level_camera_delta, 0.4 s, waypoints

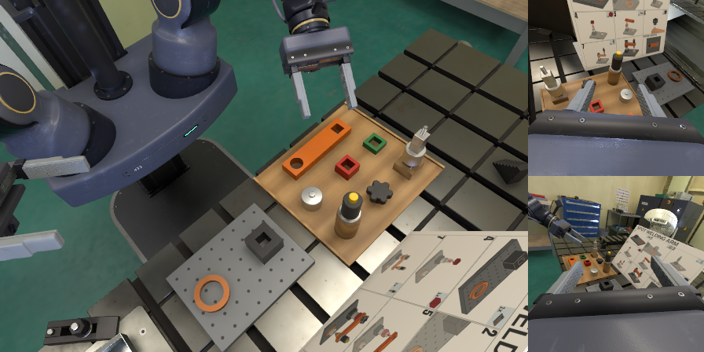R -263 340 191, 99 7 14, 16 -27 -95, 110. L 63 451 404, 17 46 -87, -97 -7 -23, 68. Camera 625, -8 85 52, 100 10 0

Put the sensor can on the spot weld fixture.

R500500500500500500500 L470607421535535495500
